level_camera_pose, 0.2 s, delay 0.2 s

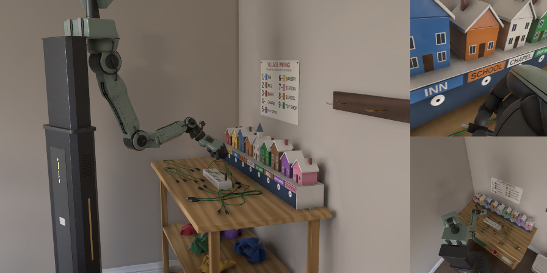R 78 544 2456, 28 88 38, 80 1 -60, 0, tips 21 41 128, 25 65 131, 8 54 75, -13 52 67. Base. Camera 613, 0 17 99, 100 2 0
R519636864528588538580501440000t500500500i500500500m500500500r500500500 B500500500

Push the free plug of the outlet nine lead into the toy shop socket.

R528635842531588535567505426000t502509496i501491495
